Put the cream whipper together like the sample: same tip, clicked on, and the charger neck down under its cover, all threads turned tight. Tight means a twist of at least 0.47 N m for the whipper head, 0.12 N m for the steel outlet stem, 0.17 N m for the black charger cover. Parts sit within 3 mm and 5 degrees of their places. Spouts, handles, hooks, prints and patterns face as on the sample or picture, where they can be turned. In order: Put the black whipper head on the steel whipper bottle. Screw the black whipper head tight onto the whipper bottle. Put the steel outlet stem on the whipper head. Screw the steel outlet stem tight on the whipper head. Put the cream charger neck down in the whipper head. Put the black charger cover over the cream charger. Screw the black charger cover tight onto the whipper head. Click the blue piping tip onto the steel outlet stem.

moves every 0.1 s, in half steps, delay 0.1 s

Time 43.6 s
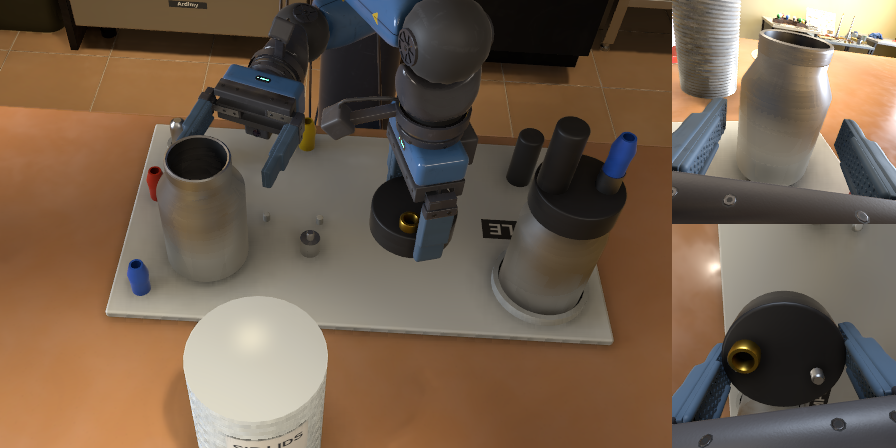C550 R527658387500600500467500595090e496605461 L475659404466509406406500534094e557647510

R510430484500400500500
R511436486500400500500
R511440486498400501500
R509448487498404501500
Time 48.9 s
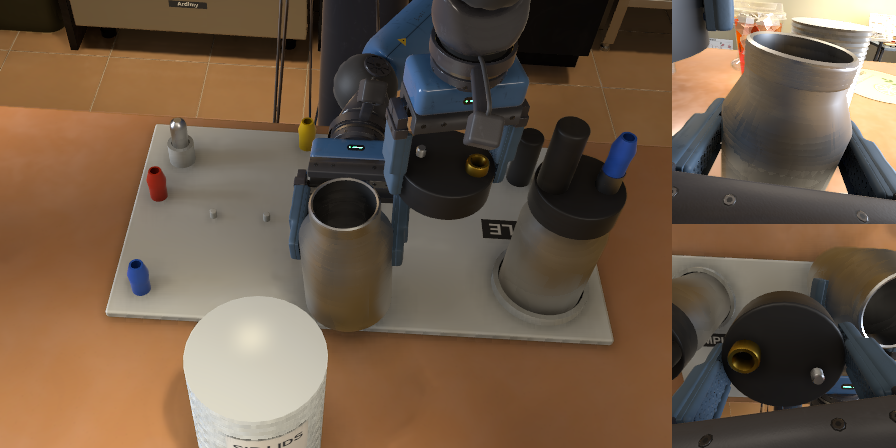C550 R531637381500600500402500481090e500587454 L511656372490509401401506510091e558645498

L568504527499492507500
L566502526499494498500
L552504520
L537508513499498498500
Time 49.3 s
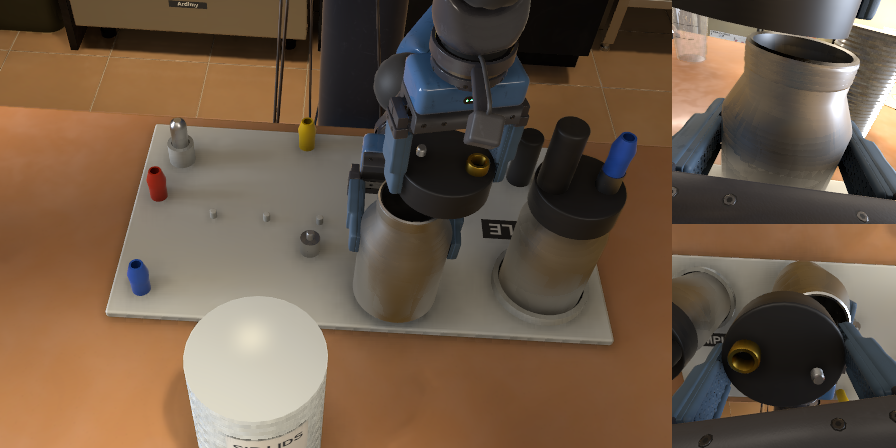C550 R531636381500600500402500481090e500587454 L526658377495509401400499505091e565648506

L521510507500498500500
L508508503
L500508500
L498508501
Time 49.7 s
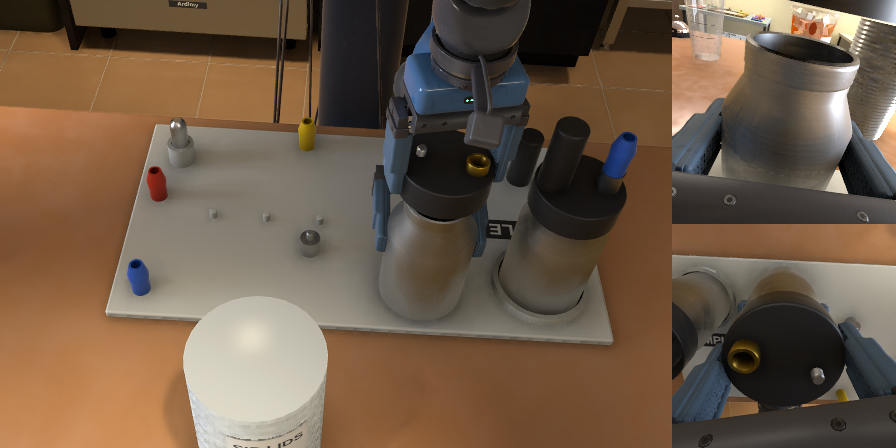C550 R531636381500600500402500481090e500587454 L531660378496509400400500504091e567649509

hold
hold
hold
R500508500
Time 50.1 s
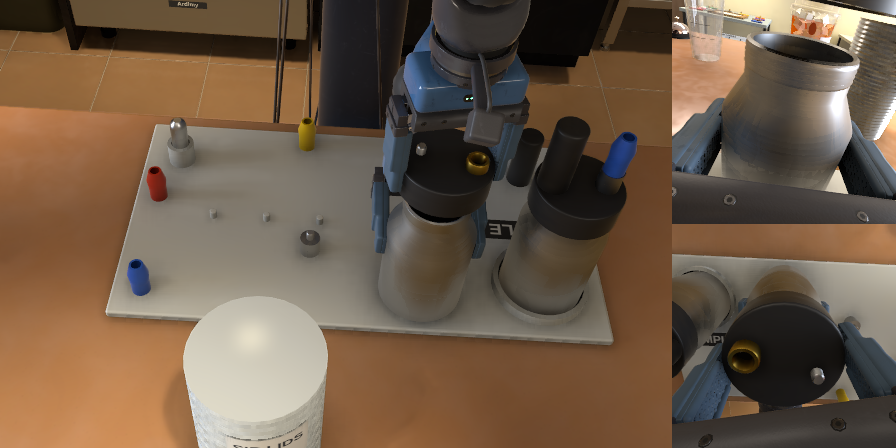C550 R531636381500600500402500481090e500587454 L531660378496508400400500504091e567648509

R500516500
R500522500
R501522497
R501520497
